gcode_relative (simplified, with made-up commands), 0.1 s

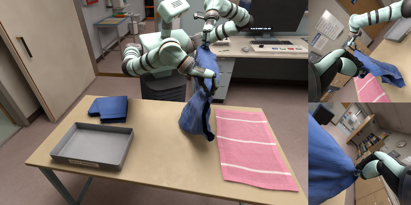R 733 -87 316, 24 23 -94, 68 65 33, 0, tips 11 33 105, 18 43 105, 3 41 106. L 477 43 386, 14 -9 -99, -81 56 -17, 0, tips 13 -31 105, 18 -42 106, 3 -43 106. Base. Camera 1143 -416 653, -77 22 -60, 32 95 -5

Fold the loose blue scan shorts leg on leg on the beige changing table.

T1 G91 G1 X-0.6 Y-2.5 Z-13.0 A-0.5 B-0.1 C0.6 S0.0
T2 G91 G1 X-3.7 Y-6.9 Z-13.3 A0.3 B0.3 C-0.3 S0.1
